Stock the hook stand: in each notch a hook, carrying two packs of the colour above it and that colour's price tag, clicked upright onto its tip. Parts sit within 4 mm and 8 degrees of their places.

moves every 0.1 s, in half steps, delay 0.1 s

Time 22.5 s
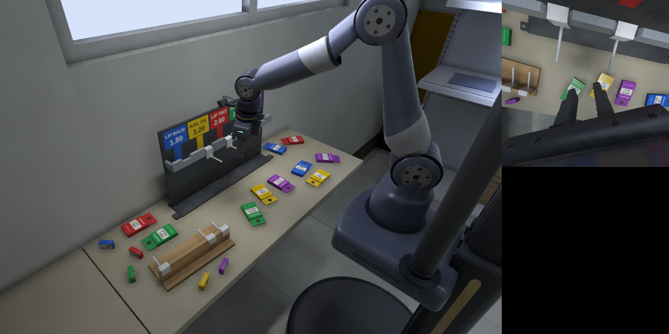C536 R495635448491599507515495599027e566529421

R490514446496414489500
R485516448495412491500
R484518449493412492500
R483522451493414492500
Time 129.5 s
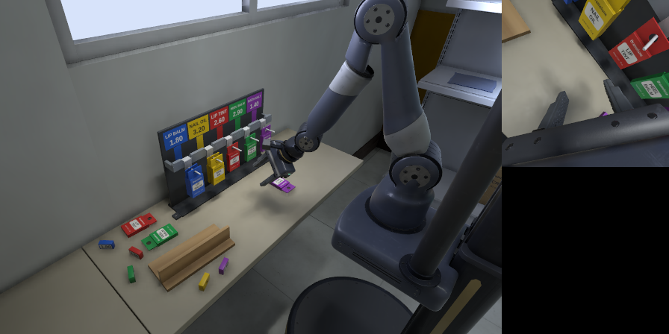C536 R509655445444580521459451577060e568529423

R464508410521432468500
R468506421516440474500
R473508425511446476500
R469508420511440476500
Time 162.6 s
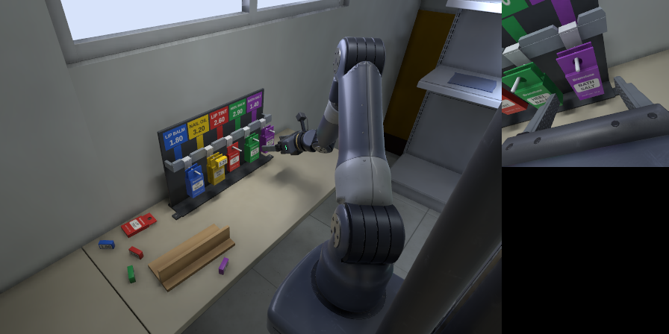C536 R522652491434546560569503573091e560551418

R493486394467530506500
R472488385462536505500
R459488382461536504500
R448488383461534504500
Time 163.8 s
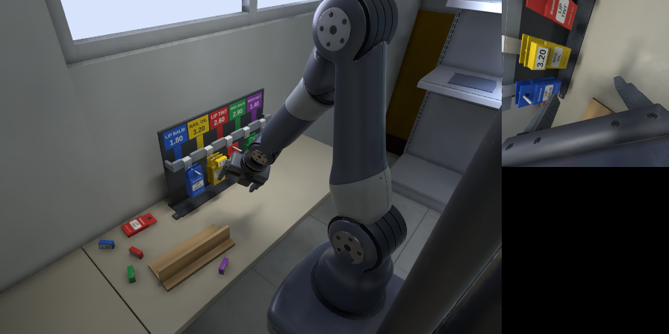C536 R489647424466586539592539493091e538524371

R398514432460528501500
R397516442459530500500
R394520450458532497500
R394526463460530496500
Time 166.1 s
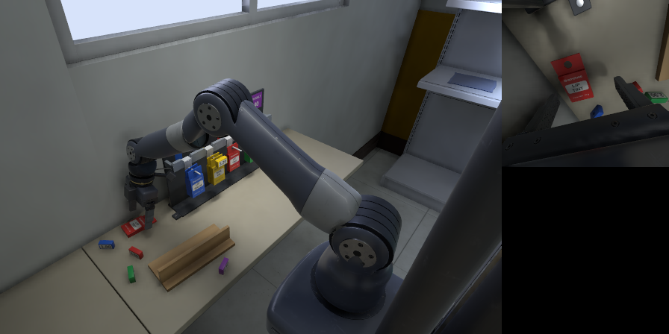C536 R419674414483597484569500427091e488567389

hold
R501512498
R501528498
R500540500
R501540498
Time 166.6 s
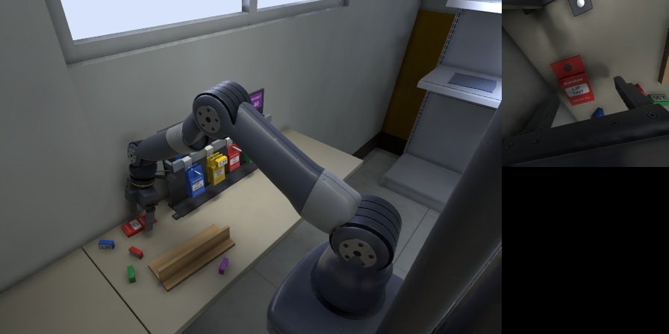C536 R419677414483597484569500427091e487569390

R503528500499502502500
R503514500
R502502501500500500500
hold
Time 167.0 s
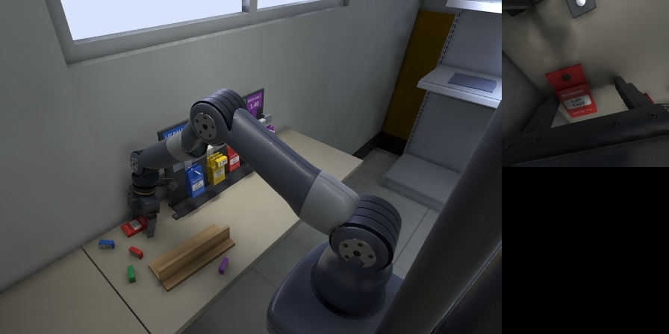C536 R419684414483597483568500427091e486573391

hold
hold
R503498500500500500460
R503498500500500500460
R503498500500500500460
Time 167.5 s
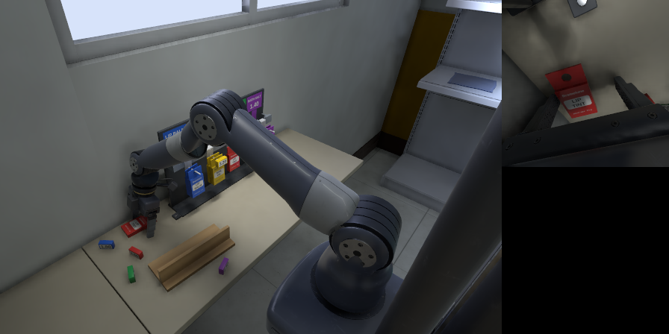C536 R419684414483597483568499427089e486573391

R503498500500500500466
hold
hold
hold
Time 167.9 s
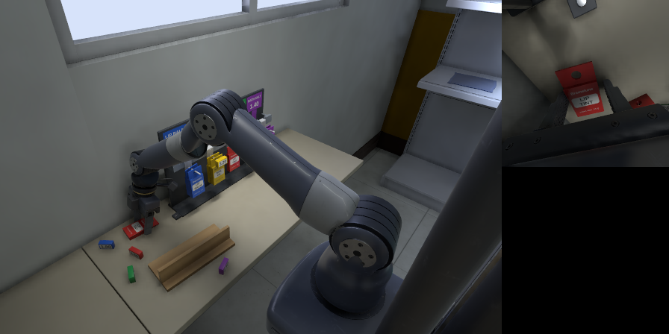C536 R419683414483597484568499427053e486573391

hold
hold
R501498498500500500496
hold
hold
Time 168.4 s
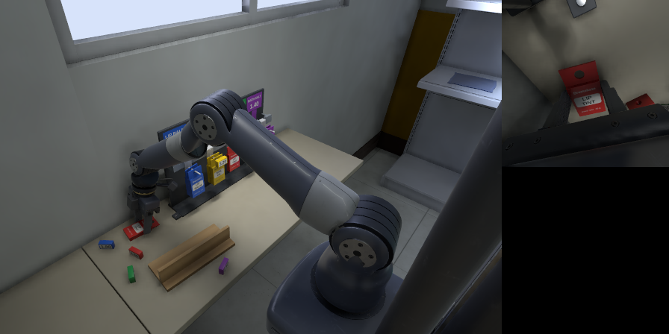C536 R419683414483597484568499427049e486573391

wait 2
R503492500
R507478498
R521462486502500501500
R542452470503498503500
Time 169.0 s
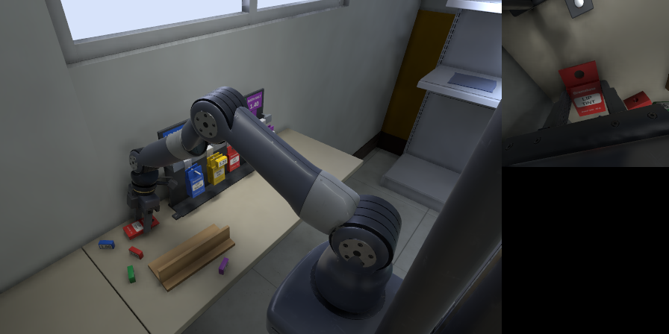C536 R420680413483597484568500427049e486571391

R564444459509492505500
R582436456515486507500
R594434463525478510500
R599438477534470515500
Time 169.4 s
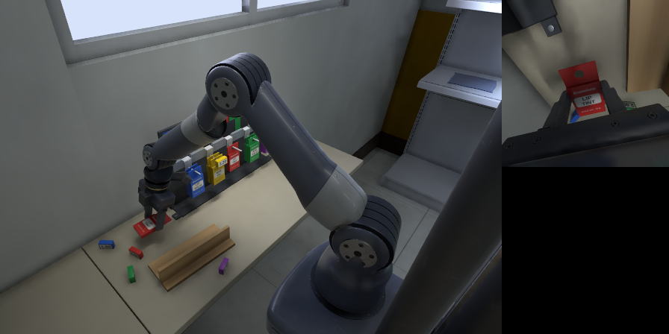C536 R434668405479597491573510433049e496552383

R604442492543462517500
R603452509548458513500
R602458521554454513500
R594464533557452513500
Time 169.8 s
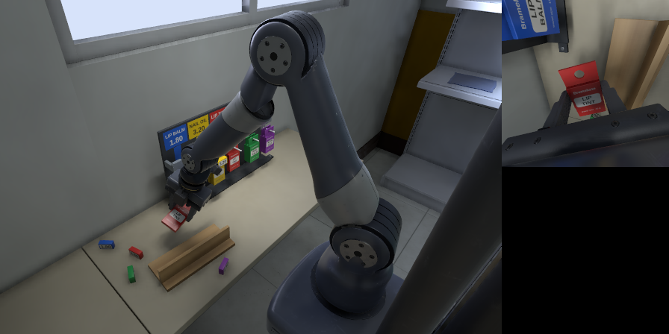C536 R456656404466593516586538466049e515533373

R591470543556452510500
R588476553557454505500
R583482562557460503500
R583484572558464501500
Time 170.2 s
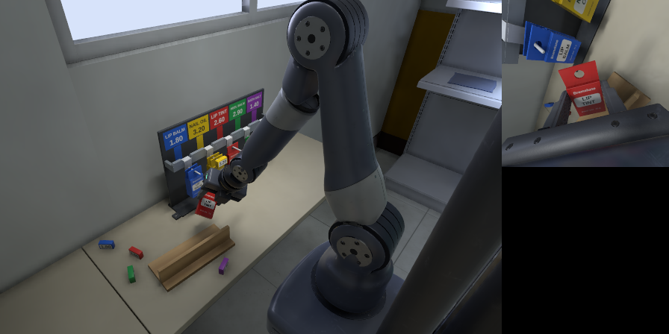C536 R475650414450578537586548517049e529526371

R578488579560468500500
R573492585558472498500
R566496590558476498500
R557498595557480500500
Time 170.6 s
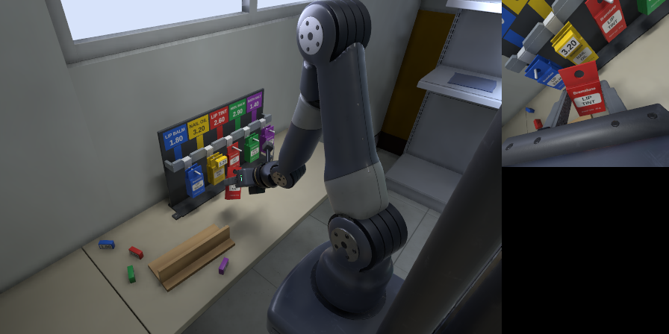C536 R491647431438558554577532555049e534529384

R544500598556482501500
R528502595553484502500
R511502578542488503500
R496502556526494503500
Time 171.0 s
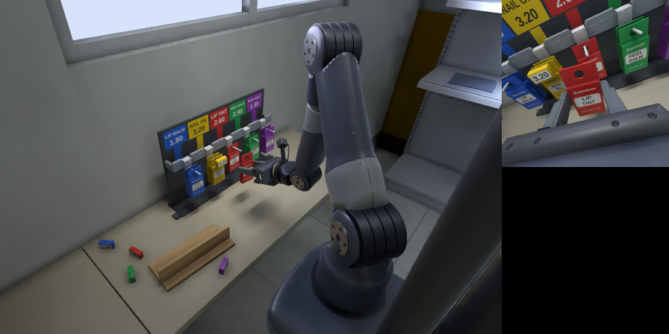C536 R499648451430533563569507573049e541542407

R489502532513498500500
R489500517
R495500506
hold
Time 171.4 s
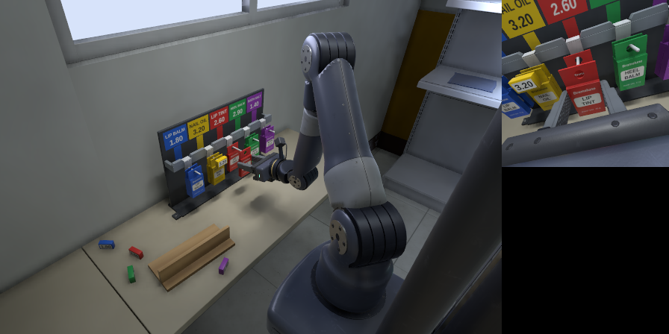C536 R497648458429527564567500574049e541548414

hold
hold
hold
R500498497
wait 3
R496500505503502500500
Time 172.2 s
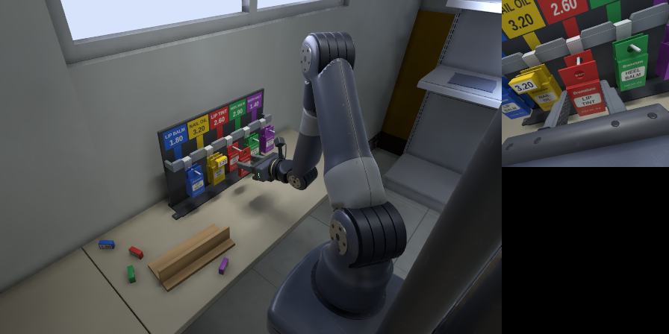C536 R497648458429527564567500574049e541548414

R491500508505504497500
R487500513504506495500
R483500515
R480500518501502498500
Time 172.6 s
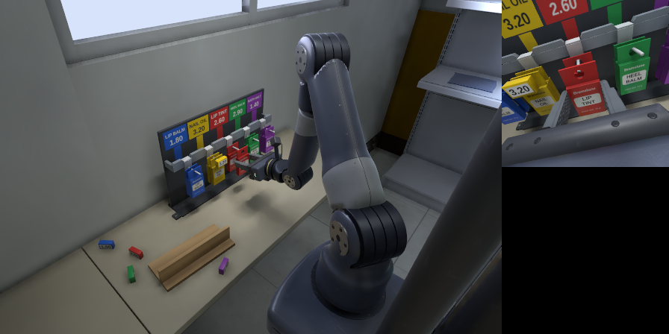C536 R495649460431527567569497572049e538548413

R480500518
R485502516
R487504513
R492504506
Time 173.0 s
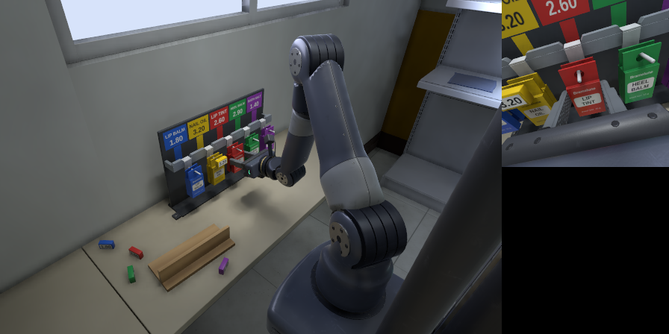C536 R491649464432527568570496572049e535549413

R496504502
hold
hold
hold
R501498498500500500511
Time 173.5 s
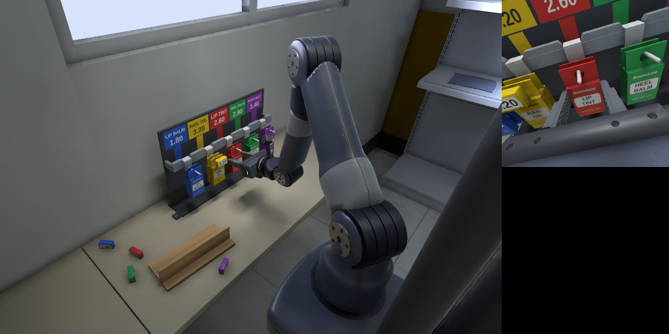C536 R490650465432527568570496572049e534550414

hold
hold
R500500500
R507500495
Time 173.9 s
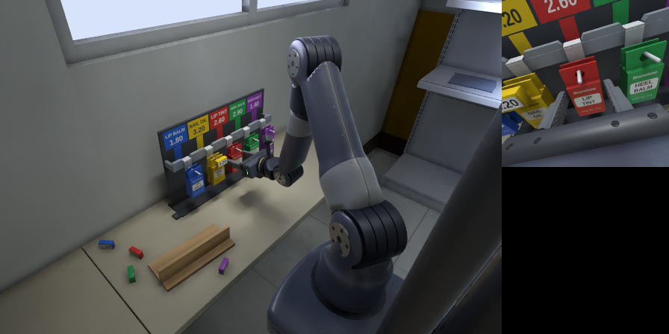C536 R490650465432527568570496572060e534550414

R516500487
R524498473499500502500
R531496456496498499500
R520498437485496496500
